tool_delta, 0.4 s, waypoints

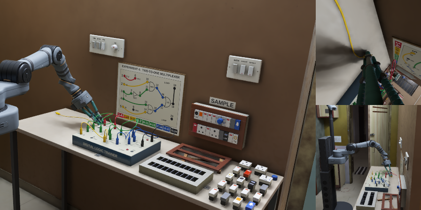R -268 658 1797, 65 76 -2, 41 -32 85, 15. Base. Camera 682, 2 28 96, 100 -7 0

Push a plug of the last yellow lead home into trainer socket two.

R447512449519537526485 B500500500
